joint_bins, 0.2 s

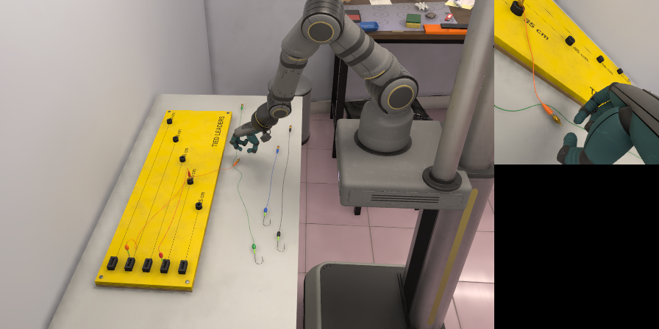R joints -17 37 -29 132 -13 -22 31, 442 -84 34, 0 -3 -100, 95 -31 1, 7, tips 14 25 90, 15 53 92, 5 37 63. Torso joints 590. Base. Camera 286 1091 935, 10 -77 -63, -99 -10 -4

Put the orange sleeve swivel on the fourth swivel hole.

128 128 128 127 128 128 128 24 128 128 128 128 128 128 128 128 128 128 128 128 128
